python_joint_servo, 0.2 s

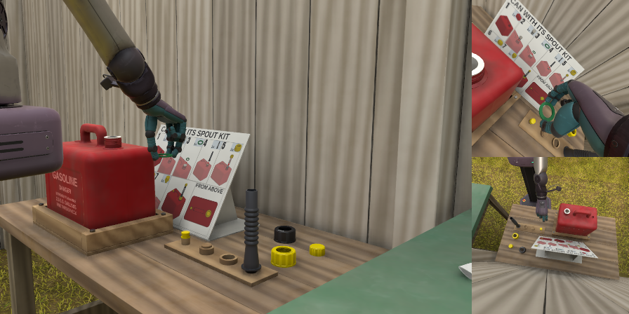R joints -44 45 -29 107 -35 -4 65, 568 166 234, 2 0 -100, 100 -1 2, 38, tips 15 18 124, 24 70 126, 7 71 126, -10 40 65, -21 39 58. Torso joints 715. Base. Camera -177 -590 390, 80 58 -16, 59 -81 0
arm.servo_j([-0.769, 0.786, -0.502, 1.863, -0.611, -0.062, 1.138])
arm.gripper.move(0.038)
arm.move_thumb(0.015, 0.018, 0.124)
arm.move_index(0.024, 0.070, 0.126)
arm.move_middle(0.007, 0.071, 0.126)
arm.move_ring(-0.010, 0.040, 0.065)
arm.move_little(-0.021, 0.039, 0.058)
torso.move(0.715)
base.move(0.000, 0.000, 0.000)

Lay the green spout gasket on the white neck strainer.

arm.servo_j([-0.817, 0.696, -0.420, 1.792, -0.593, 0.142, 1.137])
arm.gripper.move(0.023)
arm.move_thumb(0.015, 0.021, 0.124)
arm.move_index(0.023, 0.067, 0.125)
arm.move_middle(0.007, 0.070, 0.126)
arm.move_little(-0.021, 0.039, 0.059)
